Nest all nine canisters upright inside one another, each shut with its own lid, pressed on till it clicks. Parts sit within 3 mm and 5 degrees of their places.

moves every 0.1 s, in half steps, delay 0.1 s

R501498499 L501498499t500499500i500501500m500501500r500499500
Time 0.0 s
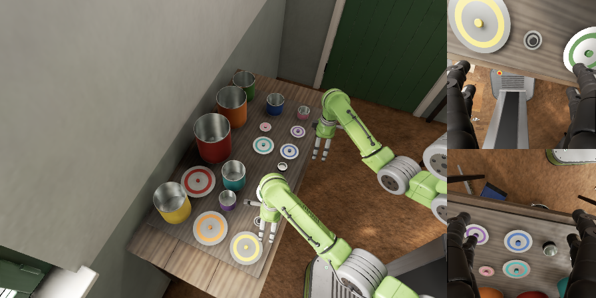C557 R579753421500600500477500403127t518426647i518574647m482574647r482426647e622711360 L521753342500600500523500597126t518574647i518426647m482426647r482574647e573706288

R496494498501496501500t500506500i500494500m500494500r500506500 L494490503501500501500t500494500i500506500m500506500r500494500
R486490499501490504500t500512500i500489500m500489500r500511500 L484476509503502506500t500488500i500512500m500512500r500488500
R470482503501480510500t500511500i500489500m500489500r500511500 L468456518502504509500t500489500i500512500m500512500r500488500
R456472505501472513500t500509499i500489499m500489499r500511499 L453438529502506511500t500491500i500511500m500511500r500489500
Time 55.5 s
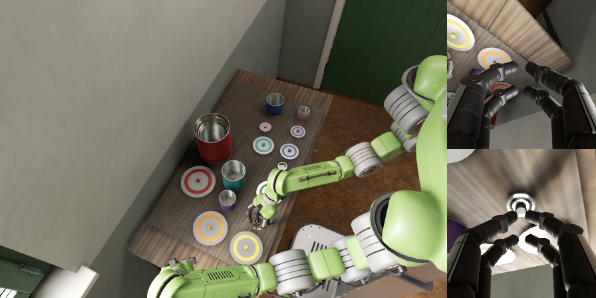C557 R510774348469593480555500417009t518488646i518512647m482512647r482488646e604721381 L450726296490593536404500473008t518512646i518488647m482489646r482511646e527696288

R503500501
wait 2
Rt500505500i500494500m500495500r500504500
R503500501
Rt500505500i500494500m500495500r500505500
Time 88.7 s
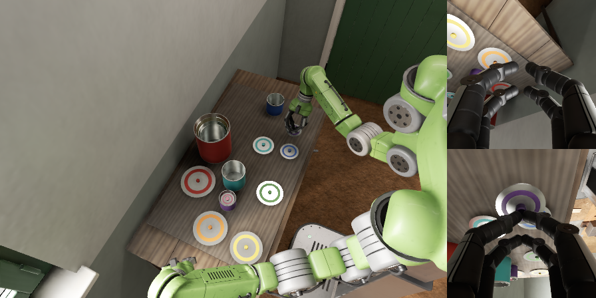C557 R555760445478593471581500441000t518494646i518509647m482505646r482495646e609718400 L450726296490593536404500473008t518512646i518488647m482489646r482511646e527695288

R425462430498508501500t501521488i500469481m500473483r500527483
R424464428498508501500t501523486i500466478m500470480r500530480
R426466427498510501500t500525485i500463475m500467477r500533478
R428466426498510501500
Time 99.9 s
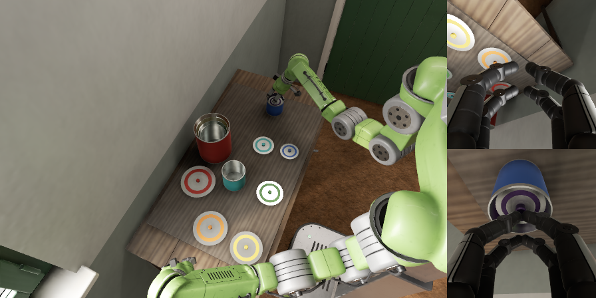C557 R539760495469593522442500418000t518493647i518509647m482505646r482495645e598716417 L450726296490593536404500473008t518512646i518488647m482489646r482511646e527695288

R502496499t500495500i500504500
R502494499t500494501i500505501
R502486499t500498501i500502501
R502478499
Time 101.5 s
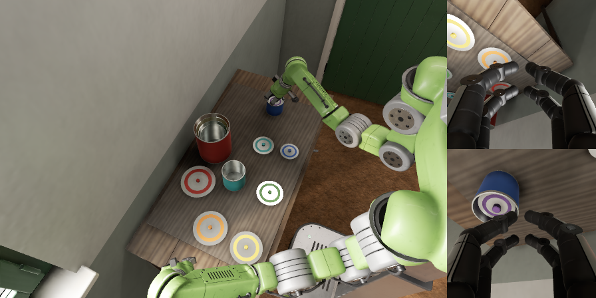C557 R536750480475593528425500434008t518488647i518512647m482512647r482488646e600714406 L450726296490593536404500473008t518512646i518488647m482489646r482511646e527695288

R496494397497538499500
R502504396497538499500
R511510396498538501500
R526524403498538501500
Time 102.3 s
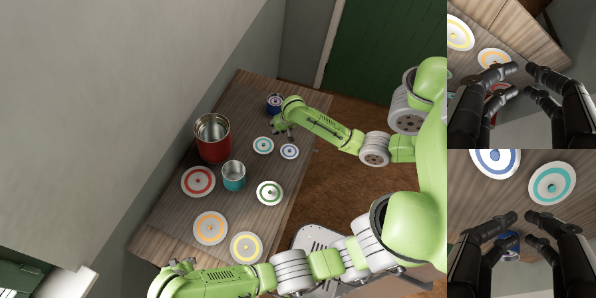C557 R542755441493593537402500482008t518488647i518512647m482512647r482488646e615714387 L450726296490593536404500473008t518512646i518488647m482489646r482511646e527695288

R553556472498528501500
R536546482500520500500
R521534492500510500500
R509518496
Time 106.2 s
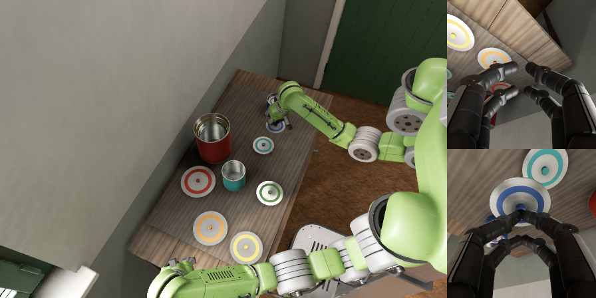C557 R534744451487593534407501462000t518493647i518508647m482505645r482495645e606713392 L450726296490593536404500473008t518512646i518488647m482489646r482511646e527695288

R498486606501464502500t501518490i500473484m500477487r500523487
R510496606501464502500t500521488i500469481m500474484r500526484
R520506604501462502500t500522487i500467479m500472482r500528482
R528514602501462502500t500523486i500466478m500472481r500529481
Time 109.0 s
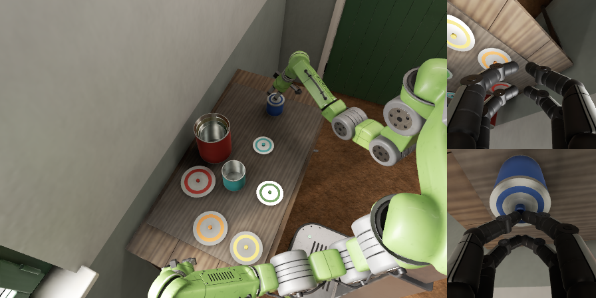C557 R539756495470592523442501419000t518492646i518508647m482505645r482495645e598716417 L450726296490593536404500473008t518512646i518488647m482489646r482511646e527695288

R504524498
R502510499
R502496499
R502482499
R498460492499498503500
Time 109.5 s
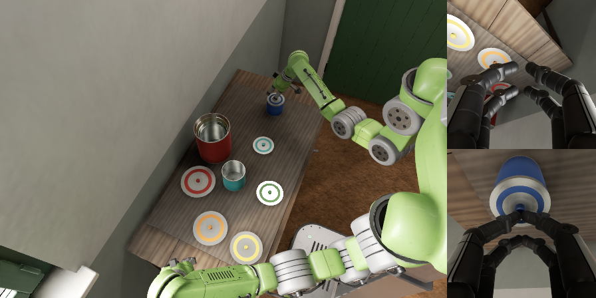C557 R539756495470593522442501418000t518492646i518508647m482505645r482495645e597715418 L450726296490593536404500473008t518512646i518488647m482489646r482511646e527695288

R494440478501494502500t500523487i500467478m500472482r500528481
R485432456500488500500t500521489i500469481m500475485r500525484
R471434432500480500500t500523487i500466478m500472482r500528482
R460440415500474500500t500525485i500463475m500469479r500531479
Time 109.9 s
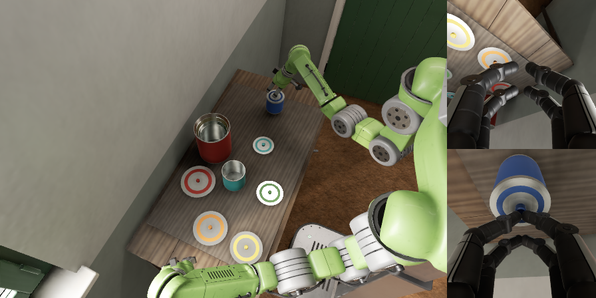C557 R537747491469593520446500416000t518493646i518508647m482505645r482495645e597712416 L450726296490593536404500473008t518512646i518488647m482489646r482511646e527695288

R456450406500472500500e489490474 Le498498501
R455454404498472501500
R455458404497472499500
R455458404497472499500
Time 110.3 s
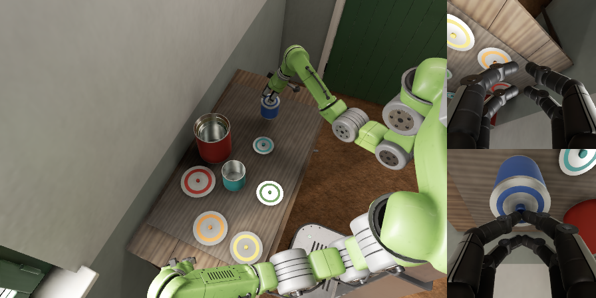C557 R528736472465593515462501408000t518493646i518508647m482505645r482495645e596710410 L450726296490593536404500473008t518512646i518488647m482489646r482511646e527695288

R454460402498470501500
R455464400498470501500
R453464400500472500500
R453466400499474498500
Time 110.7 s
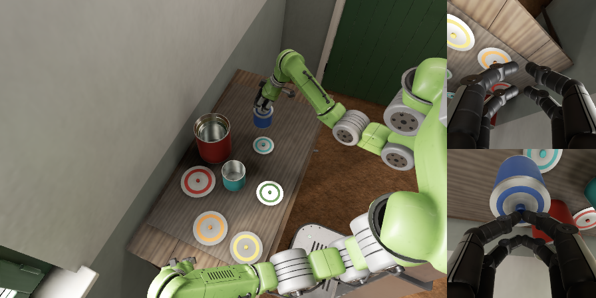C557 R518728452463593507481500402000t518493646i518508647m482505645r482495645e594706405 L450726296490593536404500473008t518512646i518488647m482489646r482511646e527695288

R454468402497474499500
R452472403498472501500
R450478402498472501500
R450484402498472501500
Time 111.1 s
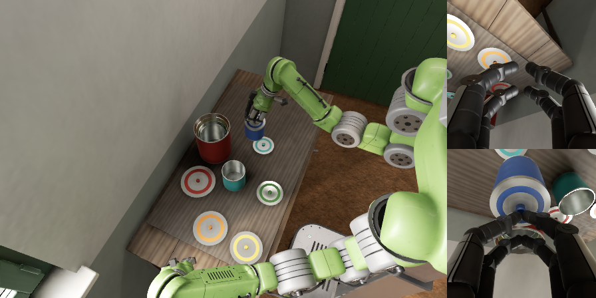C557 R508722432463593500500500400000t518493646i518508647m482505645r482495645e590702400 L450726296490593536404500473008t518512646i518488647m482489646r482511646e527695288

R448488403498472501500
R448496403500470500500
R446504404500470500500
R450514413498474501500
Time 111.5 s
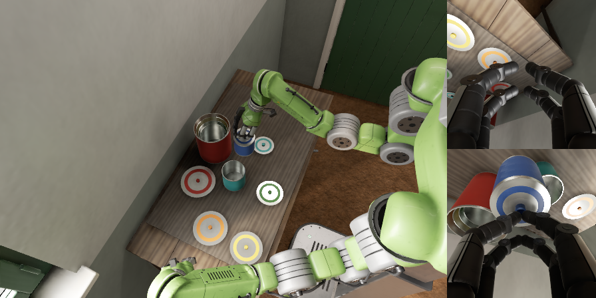C557 R498720414464593494517500402000t518493646i518508647m482505645r482495645e583700396 L450726296490593536404500473008t518512646i518488647m482489646r482511646e527695288

R459526426499478503500
R474532448499484503500
R487532473
R498522492498496501500
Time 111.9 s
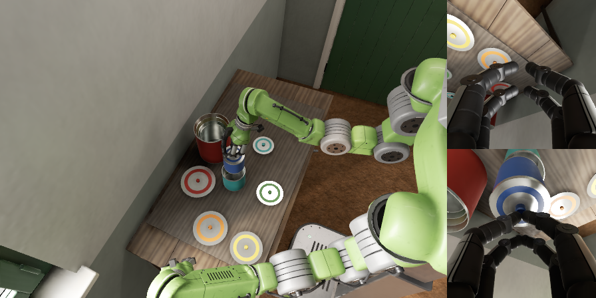C557 R487725395466593487536500407000t518493646i518508647m482505645r482495645e577701392 L450726296490593536404500473008t518512646i518488647m482489646r482511646e527695288

hold
hold
R503498501
hold
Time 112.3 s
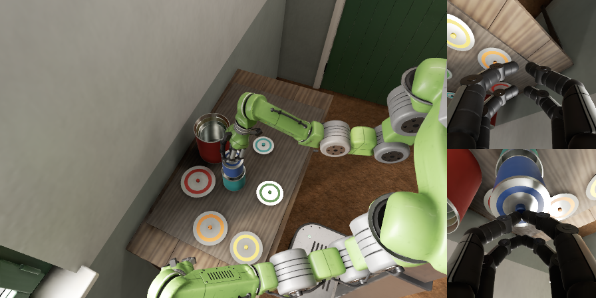C557 R486728394466593486538500407000t518493646i518508647m482505645r482495645e577702392 L450726296490593536404500473008t518512646i518488647m482489646r482511646e527695288

hold
R504506500
R504518498
R504526498
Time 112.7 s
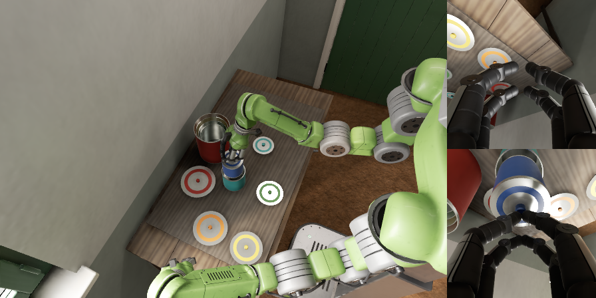C557 R486728394466593486538500407000t518493646i518508647m482505645r482495645e577703392 L450726296490593536404500473008t518512646i518488647m482489646r482511646e527695288

R503530501
R503546501
R503560501
R504570500
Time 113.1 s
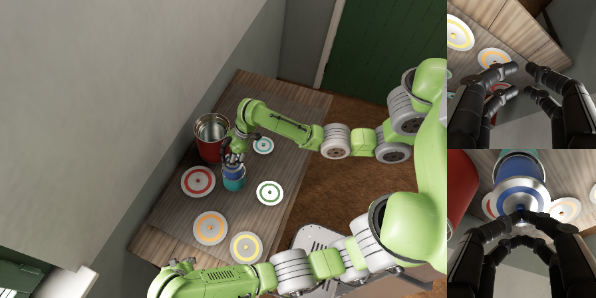C557 R486736393466593486538500407000t518493646i518508647m482505645r482495645e578707391 L450726296490593536404500473008t518512646i518488647m482489646r482511646e527695288

R504570500
R504562500
R505550502
R504532503
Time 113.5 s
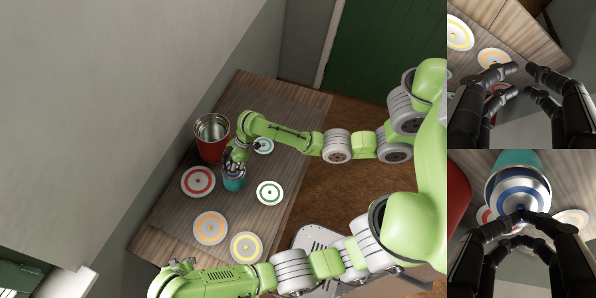C557 R486750393466593486538500407000t518493646i518508647m482505645r482495645e581713391 L450726296490593536404500473008t518512646i518488647m482489646r482511646e527695288

R504520503
R502510504
R504508504
R504506503
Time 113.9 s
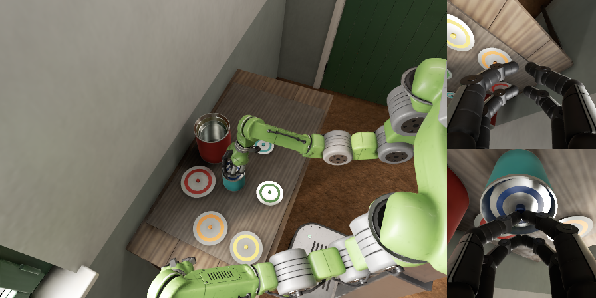C557 R486756394466593486538500407000t518493646i518508647m482505645r482495645e582716391 L450726296490593536404500473008t518512646i518488647m482489646r482511646e527695288

hold
hold
R505498502
R504490500
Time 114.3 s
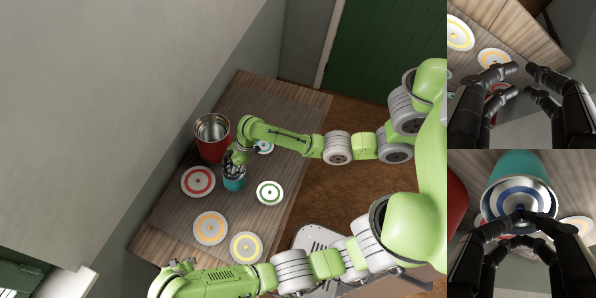C557 R486756394466593486538500407000t518493646i518508647m482505645r482495645e582716391 L450726296490593536404500473008t518512646i518488647m482489646r482511646e527695288

R504494500
R503500501
R505506502
R504506503
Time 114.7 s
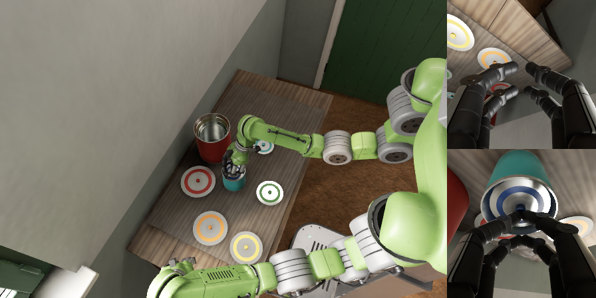C557 R486756394466593486538500407000t518493646i518508647m482505645r482495645e582715391 L450726296490593536404500473008t518512646i518488647m482489646r482511646e527695288

R504506503
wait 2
Rt501523486i500467478m500472481r500528481
R504502503t501513493i500480488m500484491r500515491
R503500501t501500498i500497497m500501499r500499499
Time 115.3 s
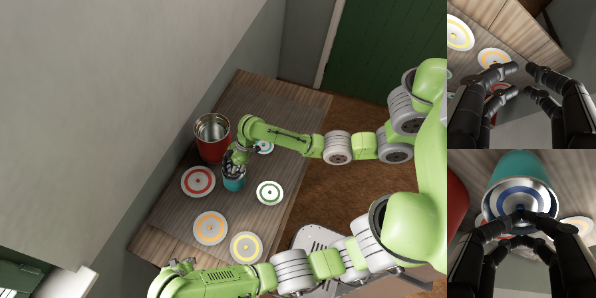C557 R486756394466593486538500407000t518493646i518508647m482505645r482495645e582716391 L450726296490593536404500473008t518512646i518488647m482489646r482511646e527695288

R503498501t501495500i500504499m500507501r500493501
Rm500506502
R505494502t500495502i500505501
R504486500t500498501i500502501m500502501r500498501
R503478501
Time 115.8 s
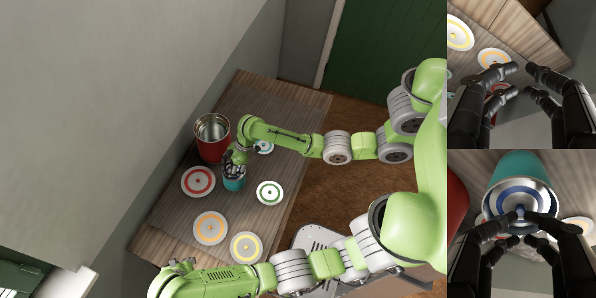C557 R486755394466593486538500407008t519488646i518511646m482511646r482489646e582715391 L450726296490593536404500473008t518512646i518488647m482489646r482511646e527695288

R503476501t500501500
R503480501
R503488501
hold
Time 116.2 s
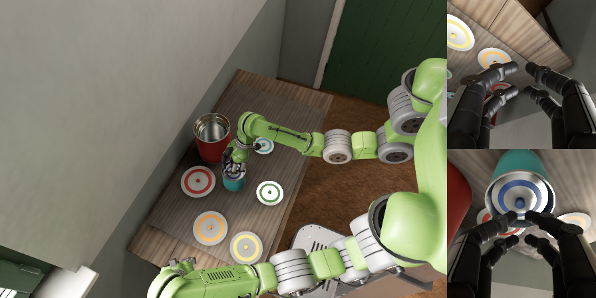C557 R486751394466593486537500407009t519488647i518512647m482512647r482488647e581714391 L450726296490593536404500473008t518512646i518488647m482489646r482511646e527695288

hold
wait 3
R504498503
hold
hold
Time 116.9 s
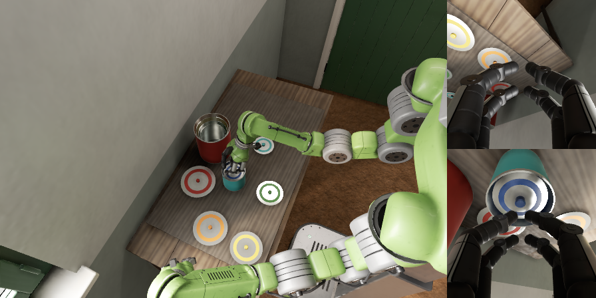C557 R486751394466593486538500407008t519488647i518512647m482512647r482488647e581714391 L450726296490593536404500473008t518512646i518488647m482489646r482511646e527695288

hold
R514490515500498500500
R529480532500496500500
R548478557500492500500
R561486575500490500500
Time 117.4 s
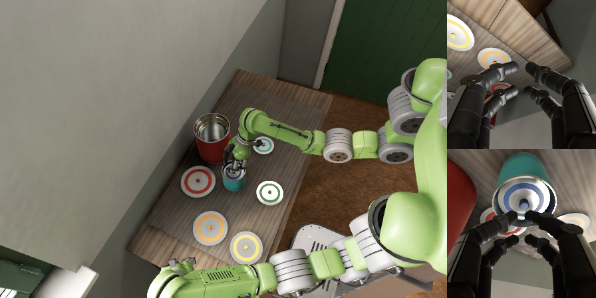C557 R488749396466593486538500408008t519488647i518512647m482512647r482488647e583713392 L450726296490593536404500473008t518512646i518488647m482489646r482511646e527695288

R568502584500490500500
R572518587500490500500
R569528586500490500500
R568536584500490500500
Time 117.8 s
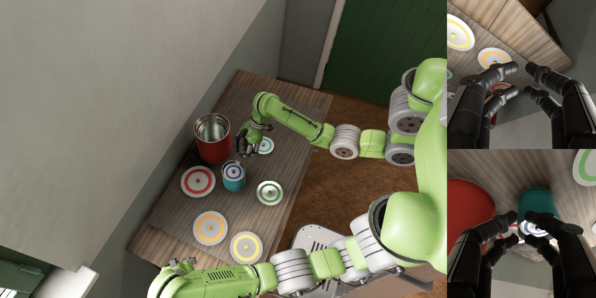C557 R502749414467593483545500411008t519488647i518512647m482512647r482488647e591715396 L450726296490593536404500473008t518512646i518488647m482489646r482511646e527695288

R565544582500490500500
R562552576502490499500
R554556565502492499500
R543558550502494499500
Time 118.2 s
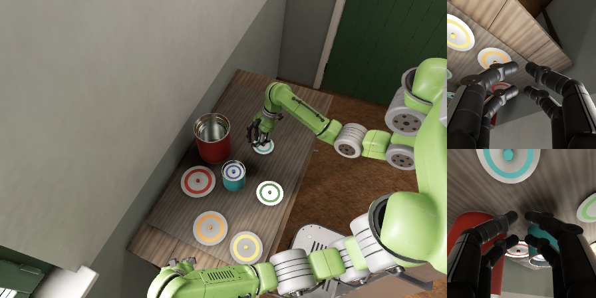C557 R515758430468593480552500414008t519488647i518512647m482512647r482488647e597718400 L450726296490593536404500473008t518512646i518488647m482489646r482511646e527695288

R528548533502496499500
R514534515
R507518505500498500500
hold
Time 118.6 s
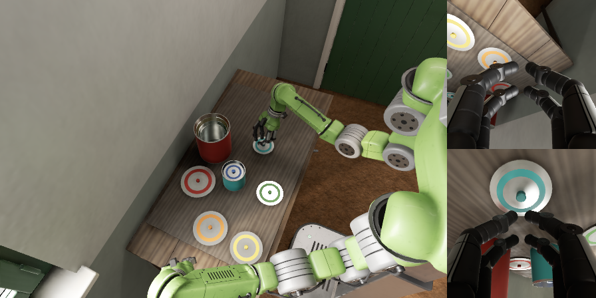C557 R521768438469593480555500416008t519488647i518512647m482512647r482488647e599722401 L450726296490593536404500473008t518512646i518488647m482489646r482511646e527695288

hold
hold
R502512499
R502526499
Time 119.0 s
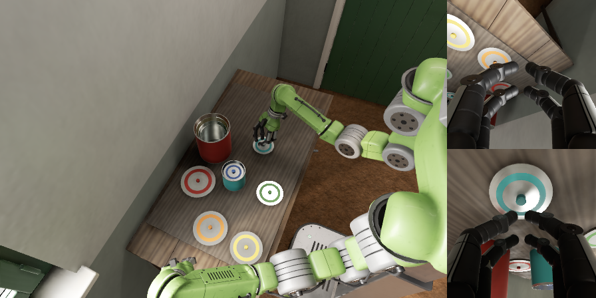C557 R521769438469593479555500417008t519488647i518512647m482512647r482488647e599722401 L450726296490593536404500473008t518512646i518488647m482489646r482511646e527695288

R502530499
R502522499
R502514499
R502506499
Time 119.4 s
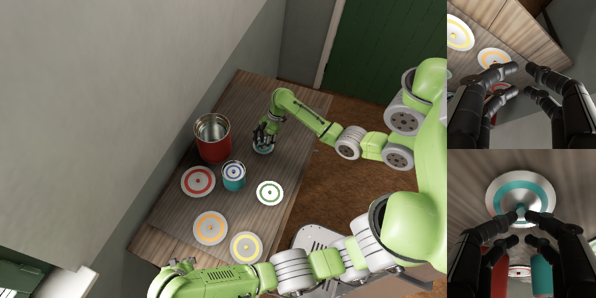C557 R521775438469593479555500417008t519488647i518512647m482512647r482488647e599724401 L450726296490593536404500473008t518512646i518488647m482489646r482511646e527695288

hold
hold
hold
Rt500506500i500495500m500495500r500505500
R503500501
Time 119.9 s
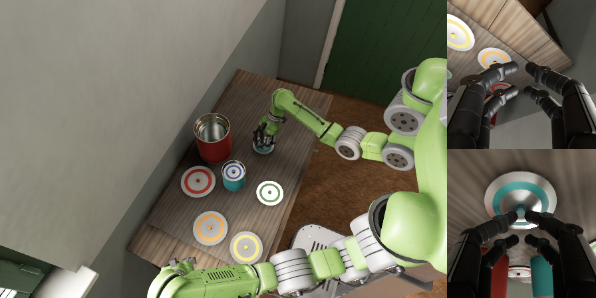C557 R521775438469593479555500417008t519488647i518512647m482512647r482488647e599724401 L450726296490593536404500473008t518512646i518488647m482489646r482511646e527695288

Rt500506500i500495500m500495500r500505500
Rt500502499i500497499m500499500r500501500
Rt500509496i500488495m500490496r500510496
Rt500510496i500486494m500489495r500511495
Rt500509496i500486494m500488495r500512495
Rt500510496i500484493m500488494r500512494
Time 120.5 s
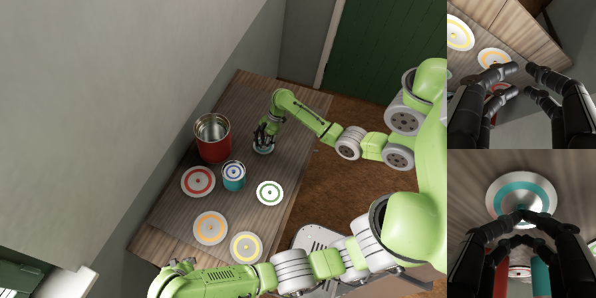C557 R521775438469593480555500417000t518494647i518510647m482506646r482494646e599724401 L450726296490593536404500473008t518512646i518488647m482489646r482511646e527695288

Rt500510495i500483492m500486493r500513493
Rt500511495i500481492m500485493r500515493
R502492499t500512494i500480491m500484492r500516492
R502476499t500513493i500479489m500483491r500517491
R496450491t500514492i500478488m500482490r500518490
R483426475500496500500t500515492i500477487m500481489r500519489
R470414457500494500500t500513494i500480490m500484492r500516492
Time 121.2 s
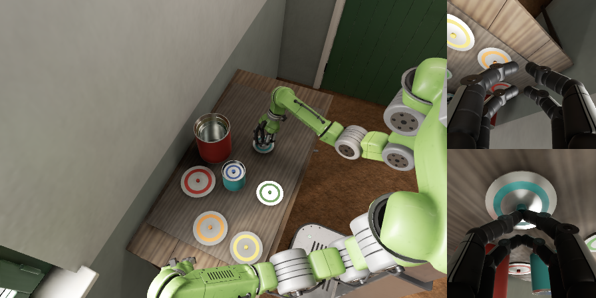C557 R521770437469593479555500417000t518494647i518509648m482505646r482495646e599723401 L450726296490593536404500473008t518512646i518488647m482489646r482511646e527695288

R458414443500492500500t500515493i500477488m500481490r500519490
R449420434500490500500t500517491i500473485m500477487r500523487
R444426427500490500500t500518490i500472484m500476486r500524486
R446438426498490501500t500514493i500479489m500483491r500517491
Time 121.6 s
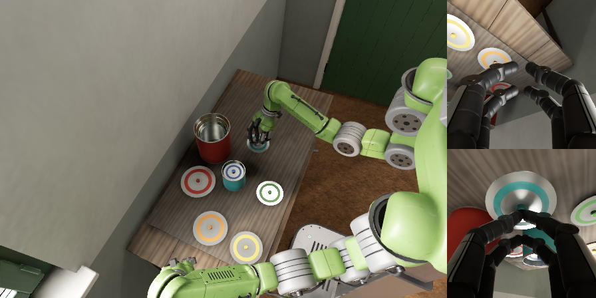C557 R514755428470593479559501419000t518494647i518509648m482505646r482495646e594716400 L450726296490593536404500473008t518512646i518488647m482489646r482511646e527695288

R449450432498492501500t501513494i500480490m500484492r500516492
R458466443498492501500
R471478459
R486490476
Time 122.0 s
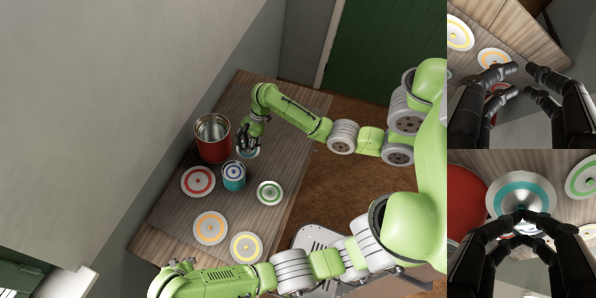C557 R501743412472593477564500423000t518494647i518509648m482505646r482495646e587710399 L450726296490593536404500473008t518512646i518488647m482489646r482511646e527695288

R496496491
hold
hold
R491494487500498500500
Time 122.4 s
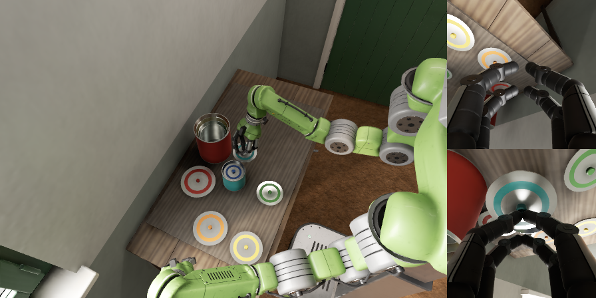C557 R499741409472593476565500424000t518494647i518509648m482505646r482495646e585709398 L450726296490593536404500473008t518512646i518488647m482489646r482511646e527695288

R477492467500496500500
R461496448500494500500
R454508438500492500500
R458524443500492500500t500514493i500478489m500482491r500518491
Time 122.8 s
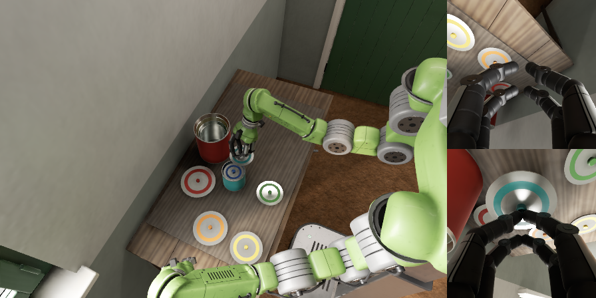C557 R494741403472593475567500426000t518494647i518509648m482505646r482495646e581708397 L450726296490593536404500473008t518512646i518488647m482489646r482511646e527695288

R470538457500492500500t500516491i500475486m500479488r500521488
R485538478t500519489i500471483m500476485r500524485
R496528493t500521488i500468481m500472483r500527483
R504520500t500520489i500470482m500474485r500525485
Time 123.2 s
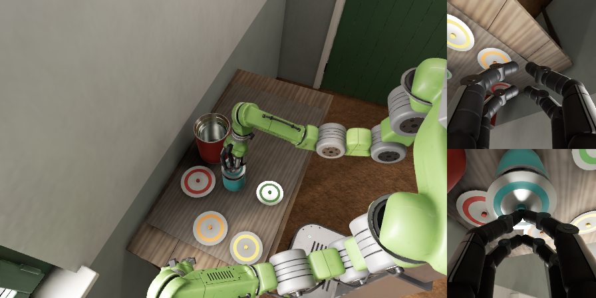C557 R487747393475593474571499429000t518494647i518509648m482505646r482495646e576709394 L450726296490593536404500473008t518512646i518488647m482489646r482511646e527695288

R505520502499500503500t500513493i500479489m500483491r500517491
R504520500t500512494i500480490m500485493r500515493
R504520500m500484492
R504526500t500514493i500479489m500482491r500518491
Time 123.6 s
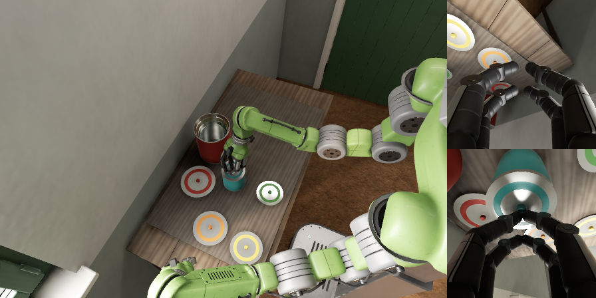C557 R487751393473593474571500429000t518494647i518509647m482505646r482495646e577712394 L450726296490593536404500473008t518512646i518488647m482489646r482511646e527695288

R505532502t501517491i500475486m500479488r500521488
R505534502t501519490i500472484m500476486r500524486
Rt501521488i500468481m500472483r500527483
Rt501523486i500465478m500470480r500530480
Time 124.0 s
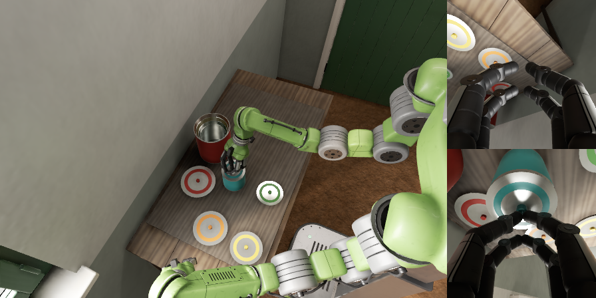C557 R487751393472593474570501429000t518494646i518510647m482505646r482495646e577712394 L451726296490593536404500473008t518512646i518488647m482489646r482511646e527695288

Rt501525484i500462475m500467477r500533477
R506528499
R504516500
R503502501
R503488501
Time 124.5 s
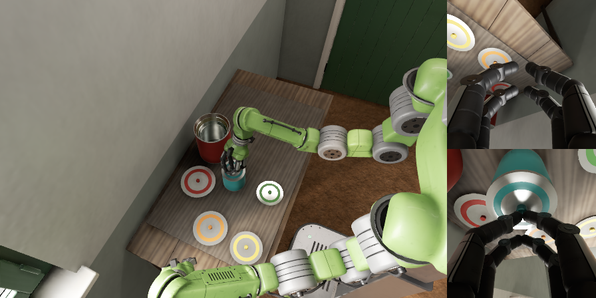C557 R487752393473593474571501429000t518494646i518510647m482505646r482495645e577712394 L450726296490593536404500473008t518512646i518488647m482489646r482511646e527695288

R503472501
R504442503
R504416503
R502398508
